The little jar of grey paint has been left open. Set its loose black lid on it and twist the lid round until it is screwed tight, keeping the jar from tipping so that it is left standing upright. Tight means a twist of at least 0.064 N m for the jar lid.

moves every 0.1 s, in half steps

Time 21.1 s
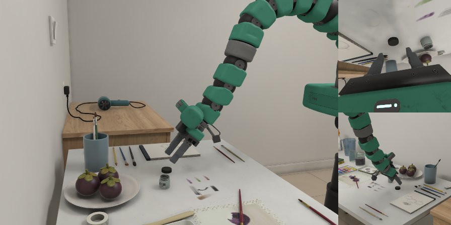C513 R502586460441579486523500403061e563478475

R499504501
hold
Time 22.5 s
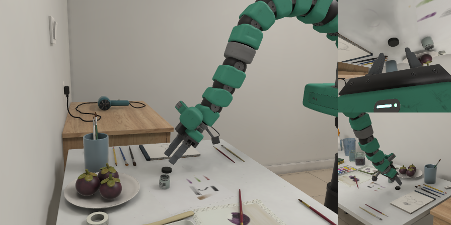C513 R501587460440579486523500403057e562479475

R493518496
R490522496499500501497
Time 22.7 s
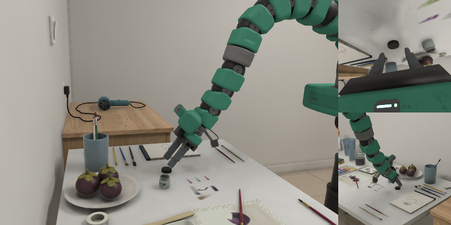C513 R501590459441579486523500403054e562482475

R491522498
R494520497500500500500
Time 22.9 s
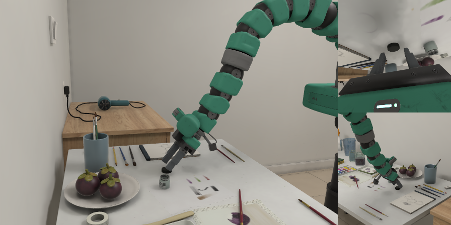C513 R499593459440579486523500403051e561485475

R499516499
R503512500
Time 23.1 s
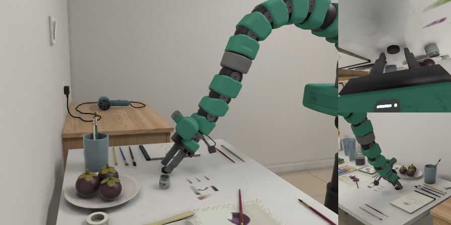C513 R499595459440579486523500403051e560487474

R504506501
hold
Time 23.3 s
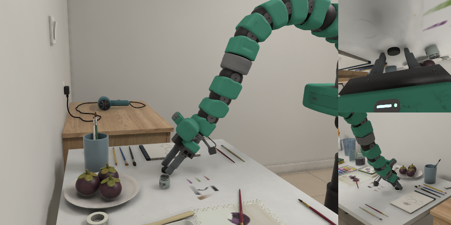C513 R499596459440579486523500403051e560488474

R500498500500500500491
R500496500
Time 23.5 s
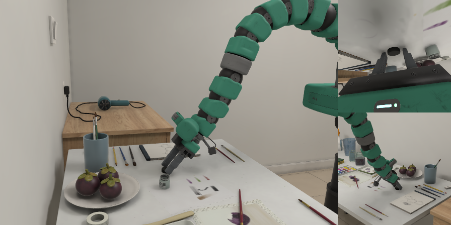C513 R499596459441579486523500403042e560488474

hold
hold
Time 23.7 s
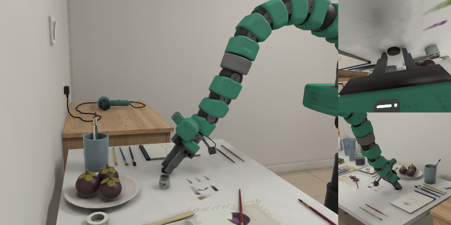C513 R499596459441579486523500403042e560488474

R501498501500500500460
R501498501500500500460
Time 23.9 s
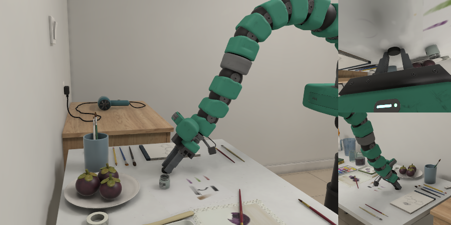C513 R499596459441579486523500403032e560488474

R500496500500500500490
R501496499500500500490
